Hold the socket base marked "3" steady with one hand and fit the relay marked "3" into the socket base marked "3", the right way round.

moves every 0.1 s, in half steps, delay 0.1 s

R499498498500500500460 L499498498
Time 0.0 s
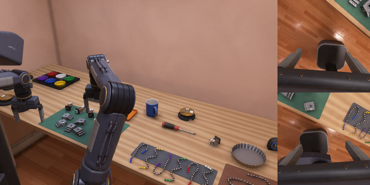C527 R457644476500600500600500499110e484586402 L367666491500600500600500499110e338587421

R506502498500498500460
R516506498497492499460
R532510500494486500500
R546516504489480500460
R559522503487476499460
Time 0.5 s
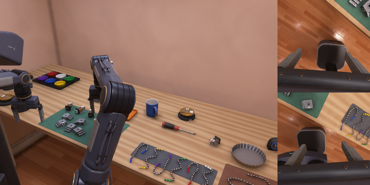C527 R462646476500600496600500506083e484586403 L367666491500600500600500499110e338587421

R570524503486470497473
R575524505486468497500
R577526505485468495500
R577528505487468494500
R577526505486468492500
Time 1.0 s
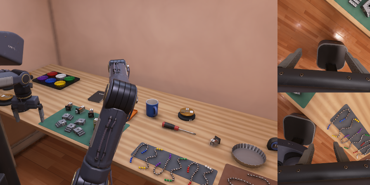C527 R482653478506598483594501535048e486587409 L367666491500600500600500499110e338587421

R578524507486468492500
R579526506486466492500
R579526506487466490500
R580526508489466489500
R580524508489468489500
